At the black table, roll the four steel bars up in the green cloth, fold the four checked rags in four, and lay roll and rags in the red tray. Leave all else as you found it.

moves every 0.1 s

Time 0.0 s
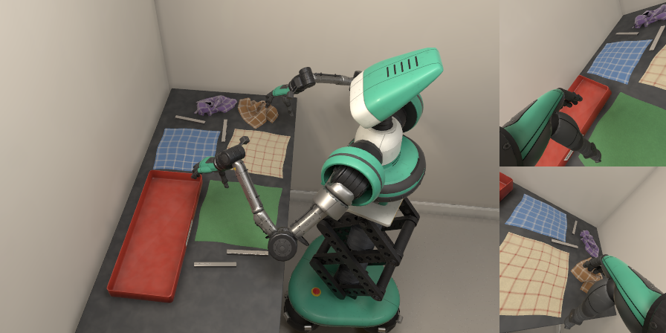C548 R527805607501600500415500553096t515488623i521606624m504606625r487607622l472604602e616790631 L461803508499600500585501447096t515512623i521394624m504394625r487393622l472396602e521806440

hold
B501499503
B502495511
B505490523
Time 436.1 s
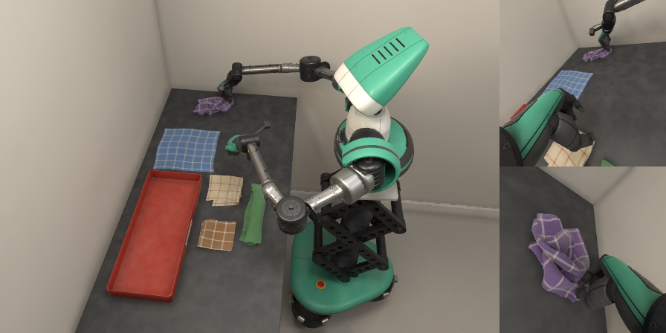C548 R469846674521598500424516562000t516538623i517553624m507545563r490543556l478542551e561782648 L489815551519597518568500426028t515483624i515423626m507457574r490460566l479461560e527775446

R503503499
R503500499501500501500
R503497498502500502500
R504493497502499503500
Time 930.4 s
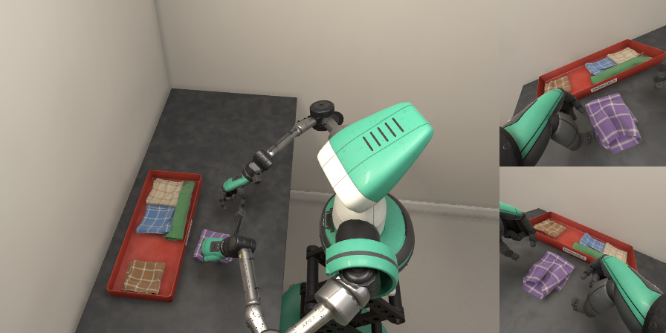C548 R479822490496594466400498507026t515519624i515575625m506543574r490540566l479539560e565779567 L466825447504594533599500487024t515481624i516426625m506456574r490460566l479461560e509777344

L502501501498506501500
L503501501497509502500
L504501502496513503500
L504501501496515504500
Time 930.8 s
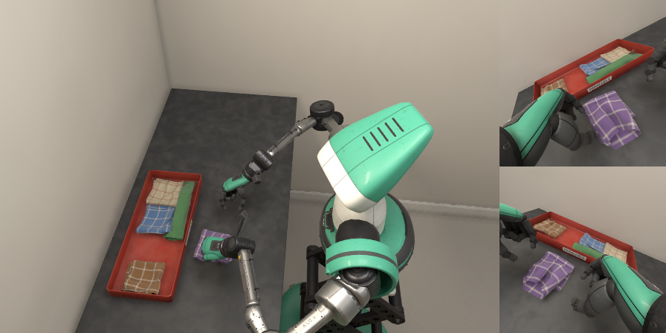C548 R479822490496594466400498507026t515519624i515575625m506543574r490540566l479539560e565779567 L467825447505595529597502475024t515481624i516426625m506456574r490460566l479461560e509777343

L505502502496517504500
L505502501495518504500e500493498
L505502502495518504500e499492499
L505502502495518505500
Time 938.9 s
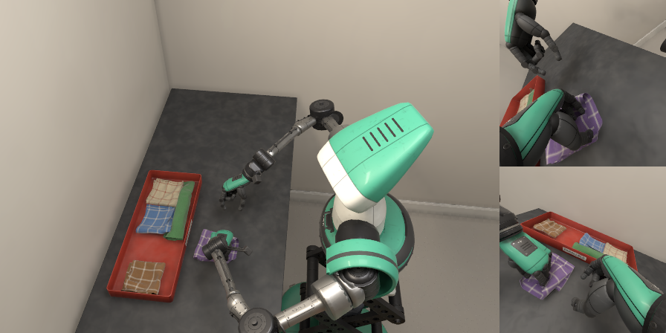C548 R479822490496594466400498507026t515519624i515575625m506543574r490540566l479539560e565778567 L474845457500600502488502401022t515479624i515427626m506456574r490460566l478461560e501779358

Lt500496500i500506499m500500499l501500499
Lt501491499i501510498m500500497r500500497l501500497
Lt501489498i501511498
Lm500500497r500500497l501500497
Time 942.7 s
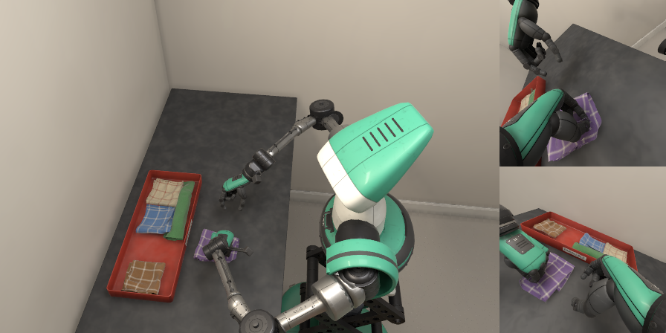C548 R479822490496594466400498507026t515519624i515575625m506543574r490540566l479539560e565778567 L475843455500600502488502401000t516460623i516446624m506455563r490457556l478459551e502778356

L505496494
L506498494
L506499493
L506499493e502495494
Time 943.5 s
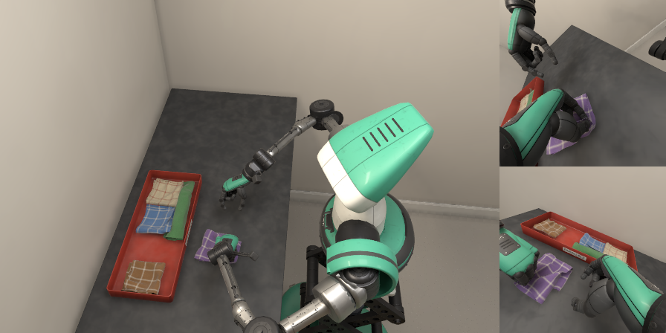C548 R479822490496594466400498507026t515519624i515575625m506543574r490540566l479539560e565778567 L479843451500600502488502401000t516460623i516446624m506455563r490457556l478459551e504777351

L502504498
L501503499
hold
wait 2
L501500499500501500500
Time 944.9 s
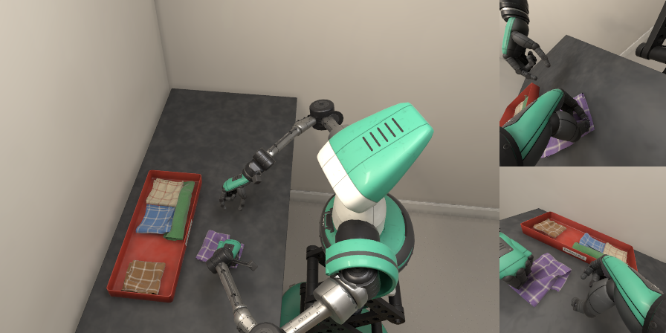C548 R479822490496594466400498507026t515519624i515575625m506543574r490540566l479539560e565778567 L481845448501600506478507403000t516460623i516446624m506455563r490457556l478459551e506780348

hold
hold
L501500501501501500500t501490496i502510496
L501500501502501499500t501489496i502511496
L501500502503500499500t500493498i501507498m500500502r500501501l501500501
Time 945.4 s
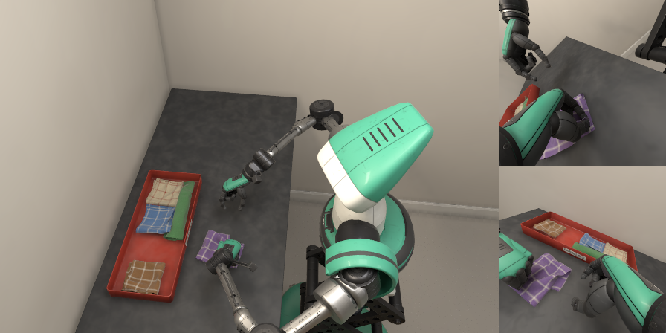C548 R479822490496594466400498507026t515519624i515575625m506543574r490540566l479539560e565778567 L481845448502600508477508403000t516460623i517446624m506455563r490457556l478459551e506780348

L500500502t500502500i500499500m500502506r500502506l501501503
L500499503503500500500t499507501i499493501m500501507r500501506l500501505
L500499503503500500500t499507501m500501504r500501504l500501504
L501500503t499510501i498492501m500500502r500500502
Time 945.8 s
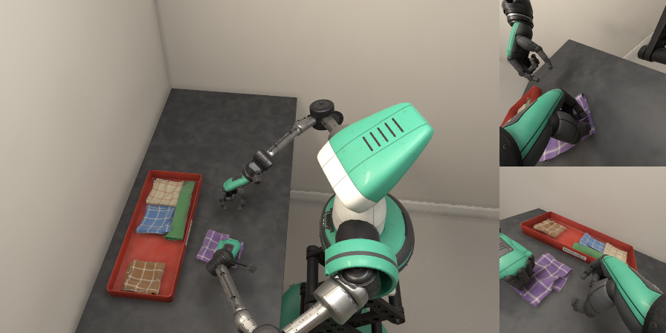C548 R479822490496594466400498507026t515519624i515575625m506543574r490540566l479539560e565778567 L481845450502599512477512403003t515466624i516440625m507456570r490459562l478460556e507781348

L501500502501500499500t500508501i499496500m500500502r500500502l500500502
L501500502t500511501i499495500r500500502
L501500502i500497500m500500502r500500502l500500502
L501500503501500500500t501511500i500494500m500500502
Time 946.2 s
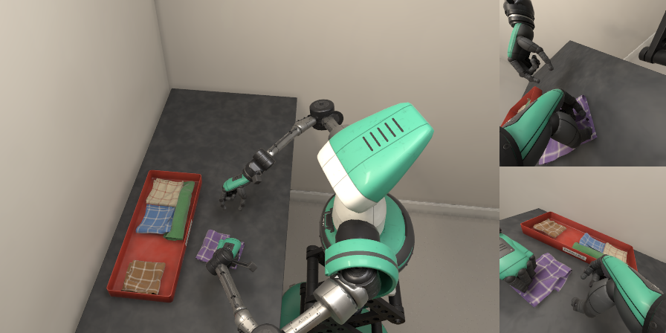C548 R479822490496594466400498507026t515519624i515575625m506543574r490540566l479539560e565778567 L482845450503599512478513403013t514473624i515435625m507456572r490459565l478460558e507782348

L501500503t501509500i500497500r500501501
L501500503t501511500i500495500m500500502r500501501
L501500503i500496500l501501501
L501500503t501509500i500495500
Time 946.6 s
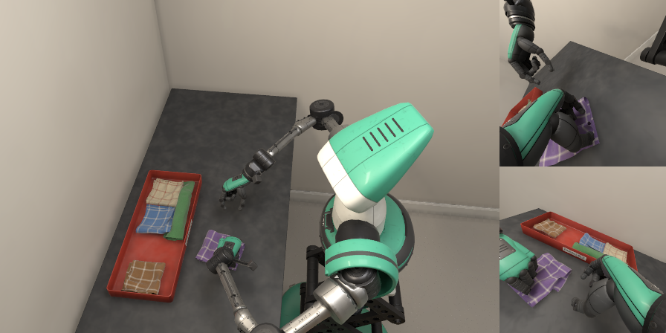C548 R479822490496594466400498507026t515519624i515575625m506543574r490540566l479539560e565778567 L482844452503599513478514404026t515483624i515429625m507456574r490460566l479461559e507782349

L501500503
Lt500504501
Lt500502501
Lt500500501
Lt500499501
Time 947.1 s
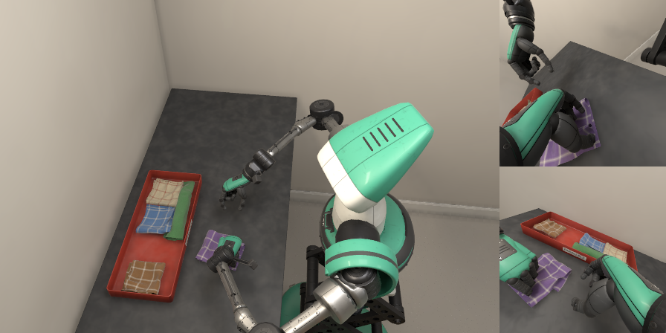C548 R479822490496594466400498507026t515519624i515575625m506543574r490540566l479539560e565778567 L482844453503599513477513403030t515486625i515426625m507456575r490460566l479461559e506782350

Lt500498500
L500502500499500500500t500497500
L500502500497500501500t500496500
L500502501495501501500t500496500
L501503502494502501500t500496500
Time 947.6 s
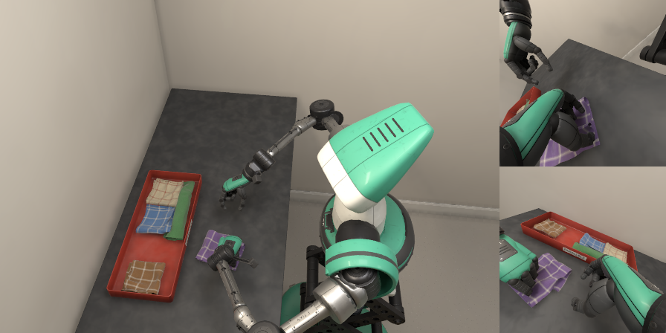C548 R479822490496594466400498507026t515519624i515575625m506543574r490540566l479539560e565778567 L482845452502599510477510403028t515484625i515426625m507456575r490460566l479461559e505781351

L501502503494501501500t500498500i500498500
L501502503495501501500
L501501502t500502500i500496500
L501501503
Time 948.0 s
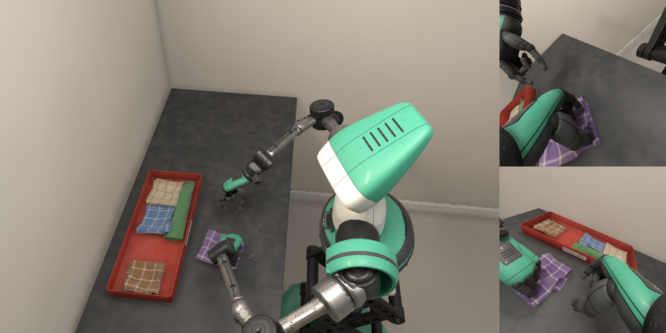C548 R479822490496594466400498507026t515519624i515575625m506543574r490540566l479539560e565778567 L482845453501600502476502403028t515483625i515424625m507456575r490460566l479461559e503780354

L501501503t500504500i500496500
L501501503500501500500
L501501502t501505499i500496500e498497502
L501501502
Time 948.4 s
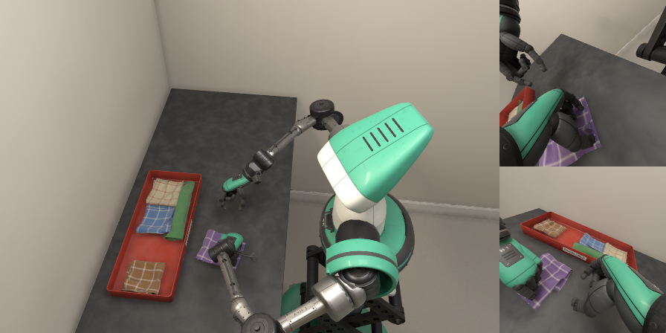C548 R479822490496594466400498507026t515519624i515575625m506543574r490540566l479539560e565778567 L483845454501600502475502403035t515487624i515419625m507456575r490460566l479461559e503779355

L501501503t501506499i500496500
L501500503
L501500503500501500500t501506500i500495500
L501500502t501505500i500495500
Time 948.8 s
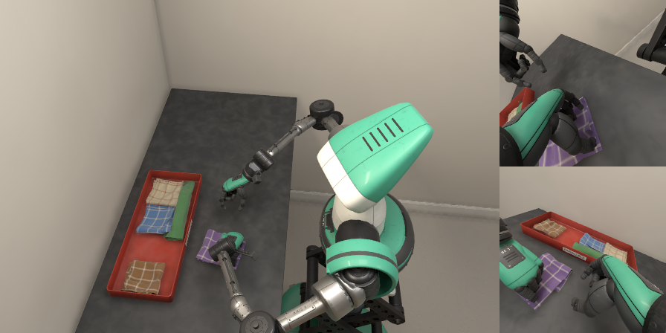C548 R479822490496594466400498507026t515519624i515575625m506543574r490540566l479539560e565778567 L483845455501600502474502403042t515493623i515415625m507456575r490460566l479461559e502779356

L501500502t500506501i500494500
L501500502t500505501i500497500
L501500503t500506500i500497500
L501501503500501500500t500504500
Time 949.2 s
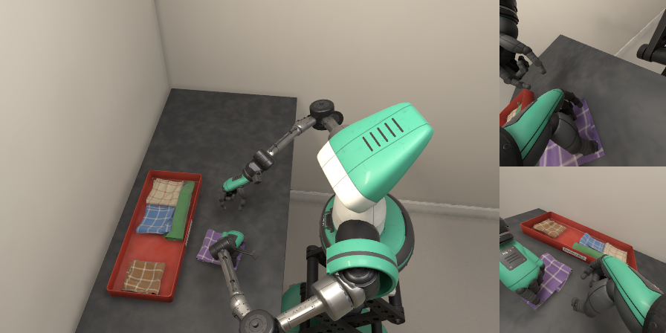C548 R479822490496594466400498507026t515519624i515575625m506543574r490540566l479539560e565778567 L484845456501600502474502404051t515499624i515410625m507456575r490460566l479461559e502779356

Lt500505500i500497500
L501500502
L501500502t500505499i500496500
L501500503t500503499
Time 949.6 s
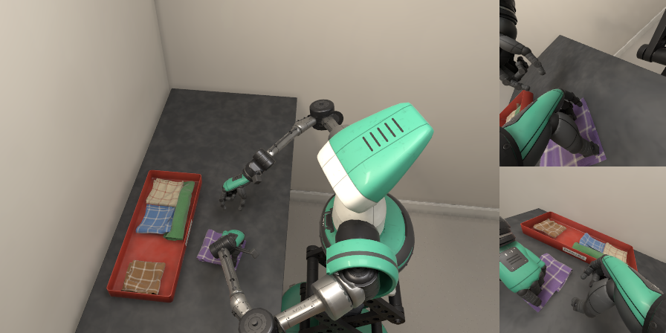C548 R479822490496594466400498507026t515519624i515575625m506543574r490540566l479539560e565778567 L484845457501600501473502404057t515504624i515406625m507456575r490460566l479461559e501779357

hold
hold
Lt500499501
Lt500498501
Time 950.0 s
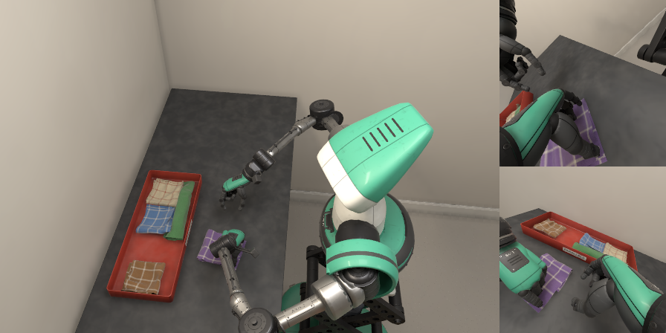C548 R479822490496594466400498507026t515519624i515575625m506543574r490540566l479539560e565778567 L484845458501600502473502404060t515505624i515405625m507456575r490460566l479461559e501779358

Lt500497501
Li500502500
L500498500t500493501i500506501m500500498r500500499l500500499
L500495500t500489501i500510501m500500497r500500497l500500497
L500489500t500491501i500507501m500500497l501500497
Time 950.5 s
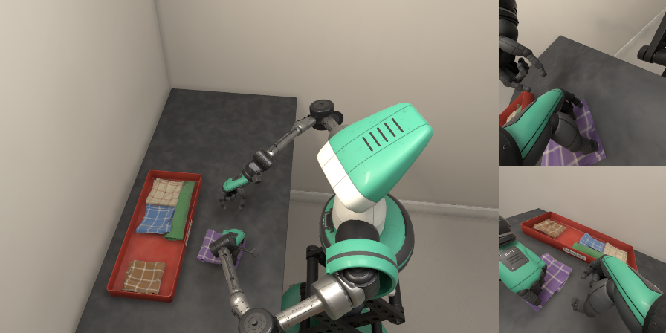C548 R479822490496594466400498507026t515519624i515575625m506543574r490540566l479539560e565778567 L484844458501600502473502404047t515497625i515413626m507456572r490460564l479461557e501779357

L500485500500499500500i500504500m500500497r500500497
R501500499500501500500 L499484499501496499500t500505499i500492499m500500503r500500502l500500502
R501501498499502500500t500501500 L498486497501493497500t500504499i500494499r500500503l500500503
R501502496499502500500t500500501 L497490495501488496500r500500502l500500502
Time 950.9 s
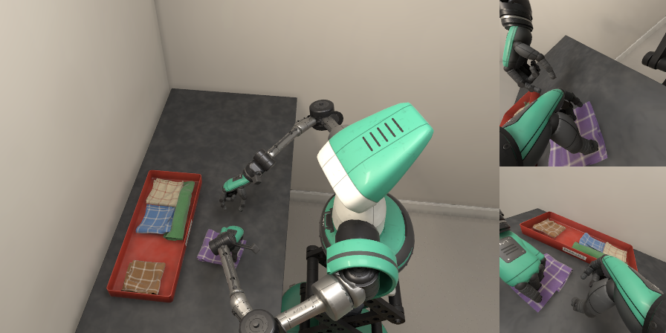C548 R479823490495594465400498509025t515519624i515575625m506543574r490540566l479539560e565779567 L484838457503600503479503402051t515498625i515408626m507456574r490460565l479461559e502777355

R501503496499502500500t500501500 L496493494502485495500t500499500i500501500r500500501l500500501
R502503496499503500500t500505500i500496500m500500499r500500499l500500499 L497495494502483494500t500497500i500503500m500500499e506495487
R502503496499503500500t500501500i500499500m500501500r499500500l501500500 L496495493502483494500t500491500i500509500m500500498r500500499l500500499e506494487
R502503495499503500500r500500501l500500501 L496495493502483494500t500497500i500502500m499500500r500500501l500500501e506494488
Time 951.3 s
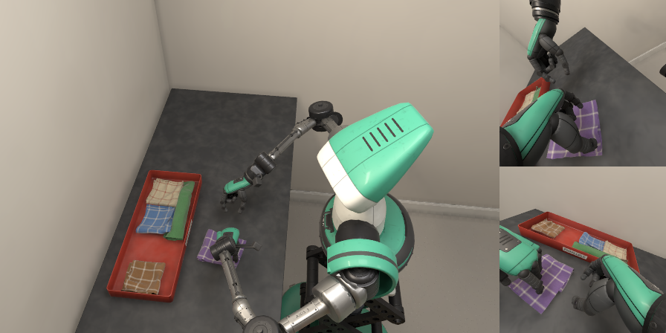C548 R479824488494593465401498513023t515521624i515573625m506544574r490540566l479539559e564780566 L482836455510599507503506400043t515493625i515414626m507456573r490460565l479461559e504775351

R502503495499503500500m500500501r500500501 L497496493502483494500t500492500i501508500m500501499r500500499l500500499
R502503495499503500500 L496495493502482494500t499500500i500499500m500500501r500500501l500500501
R502503496499503500500t500501500 L496495493502482494500i500501500
R502503496499503500500t500501500i499499500l500500499 L496495494502483494500t500501500m500500501
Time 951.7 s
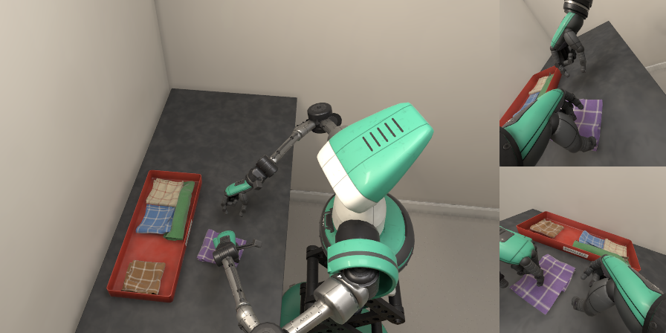C548 R480825486492593463401499517023t515521625i515574625m506544574r490540567l479539560e563781566 L481834452516598513528508404041t515492625i515415626m506456574r490460566l478461560e507773346

R501503496499503500500 L497496493502483494500t500499500i500502500
R501503495499503500500 L497496493502483494500i500503500
R502503495499503500500i500498500 L497496493502482493500t501489499i501512499m500500498r500500498l501499498
R502503496499503500500 L497495493502483493500t500497500i500503500m499500500r500500499l501500500
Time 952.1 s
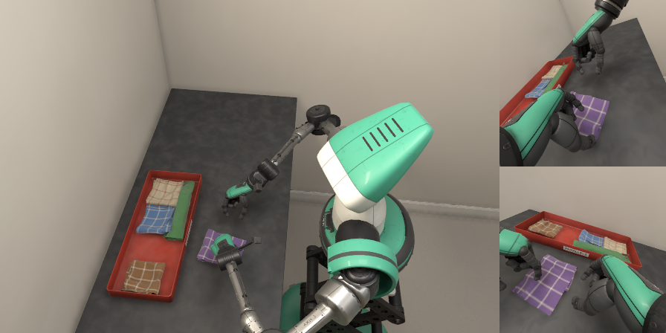C548 R480826485491592462402499521022t515521625i515573625m506543574r490540567l478539559e562783565 L480833450521596520550507414030t515485624i516423625m506456573r490460565l479461559e510772341

R502503496499503501500t500501500i501500500 L497495493502483494500t500497500i499501500m500500501e506495492
R502502496499503501500i500499500 L496496493502483494500m500500501r500500501
R502503495499503500500i500499500 L497496493502482494500t500499500i500502500
R502504495499503500500t500505499i500495499m500500499r500500499 L497496493502482494500t500498500i500503500
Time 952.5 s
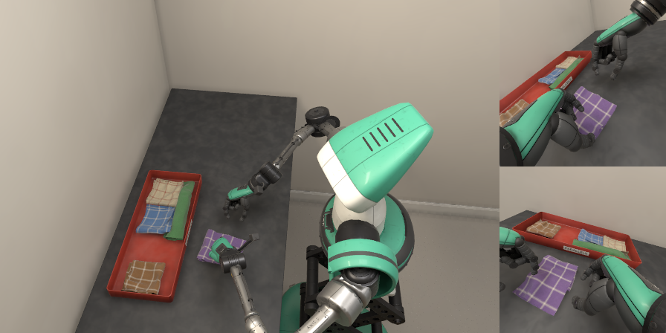C548 R481828483489592462403499525021t515522625i515572625m506543574r490540567l478539559e562785564 L479831447523593528570504429030t515485625i515423626m506456574r490460566l479461560e512771338

R502505494499503500500t500501500i500499500m500501500 L497498494502482495500t501491499i501510499m500500498r500499498l500500499
R502508491m500500501 L497502496501483496500t500496500i500503500m500500499r499500500l499500500
R502512488500502500500t500499500m500500501 L498507498501483497500t500492499i500508499m500500499r500500499l500500499
R502516485 L497511499500482498500t499500500i500499500m500500501r500500501l500500501
